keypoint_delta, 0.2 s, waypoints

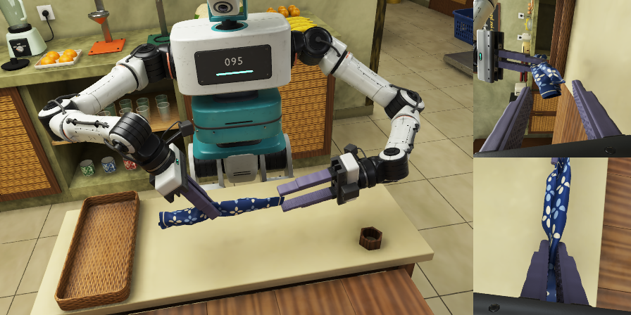R -100 568 646, 49 87 8, 17 0 -99, 10. L 65 569 672, -97 17 -16, 12 95 29, 56. Base. Camera 694, -4 55 83, 100 8 0

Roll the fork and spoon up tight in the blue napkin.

R500500500501500496499500505 L487501499501499498501499497 B499500500
